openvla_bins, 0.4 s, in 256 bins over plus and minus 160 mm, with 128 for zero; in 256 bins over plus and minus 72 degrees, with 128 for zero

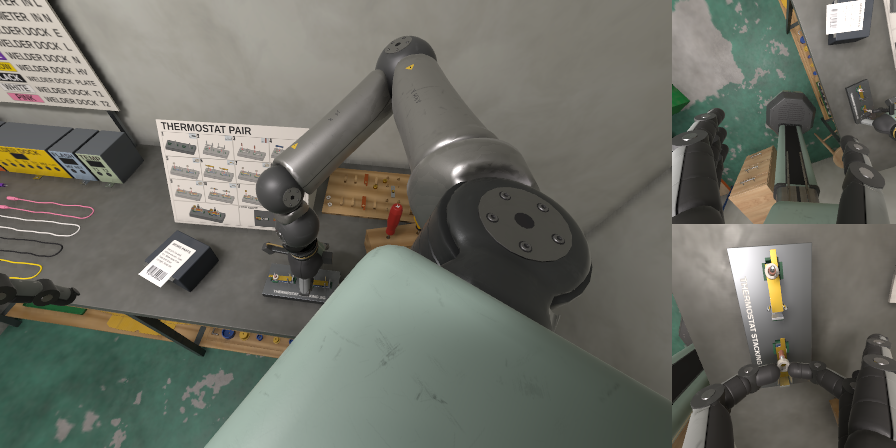R -61 129 669, 3 54 84, 14 -83 53, 7, tips 0 -13 129, 23 93 137, 0 11 131, -23 86 141. L -335 120 245, 0 61 79, 62 -62 48, 126, tips 0 76 145, 23 -74 147, 0 -74 147, -23 -74 147. Base. Head -52 52. Camera 670, 0 -61 -79

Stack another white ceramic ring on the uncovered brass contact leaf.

128 130 128 129 129 127 0 128 128 128 128 128 128 128 127 127 128 128 128 128 128 128 128 128 128 255 128 128 128 128 128 128 128 128 128 128 128 128 128 128 128 128 128
